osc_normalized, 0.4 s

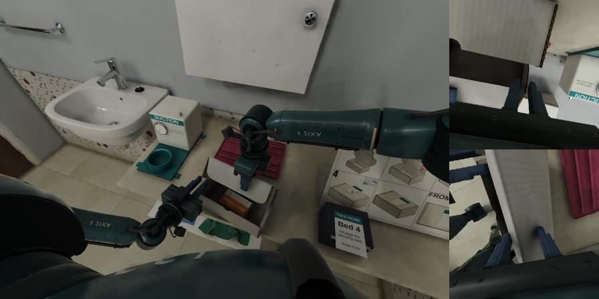R 438 68 170, 1 0 -100, 98 -19 1, 48. L 415 210 122, 96 -20 -18, 20 98 1, 16. Base. Head 19 46. Camera 105 26 633, 66 23 -72, 33 -94 0

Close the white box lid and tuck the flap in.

[-0.028, 0.007, -0.026, -0.026, -0.095, -0.006, 0.15, -0.146, 0.166, 0.076, 0.001, 0.000, -0.028, 0.71, 0.000, 0.000, 0.000, 0.000, 0.000]
